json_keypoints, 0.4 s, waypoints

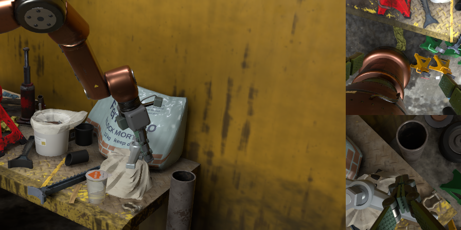R 657 -628 588, 31 -20 -93, -51 -86 1, 0. L 425 -77 867, 0 0 -100, 0 -100 0, 138. Camera -391 -1272 1189, 82 45 -35, 50 -86 8
{"right": {"points": [619.7, -603.9, 699.5, 661.7, -619.0, 587.7, 651.4, -636.2, 588.0]}, "left": {"points": [425.2, -76.9, 986.8, 425.0, -155.8, 866.7, 425.0, 2.2, 866.9]}}

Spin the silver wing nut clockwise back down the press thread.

{"right": {"points": [605.8, -492.8, 697.0, 648.3, -508.0, 585.3, 638.2, -525.2, 585.6]}, "left": {"points": [425.5, -76.5, 986.5, 425.5, -155.4, 866.4, 425.4, 2.6, 866.5]}}
